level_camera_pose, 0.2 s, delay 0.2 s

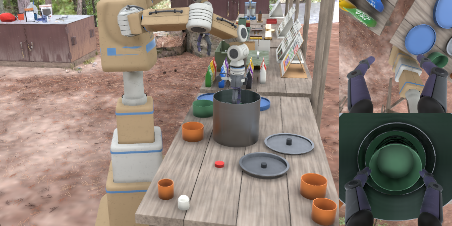R 263 581 1545, 0 100 0, 30 0 95, 114, tips 0 -65 147, 0 66 148. L 177 468 2150, 0 100 0, 39 0 -92, 99, tips 0 58 146, 0 -57 147. Base. Camera 722, -1 36 93, 100 3 0
R566645636500600500530500595114t500500500i500500500 L544617788500600500539500408099t500500500i500500500 B500500500

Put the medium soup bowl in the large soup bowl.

R566652636500600500530500595100t500529502i500456500 L544617787500600500539500408099
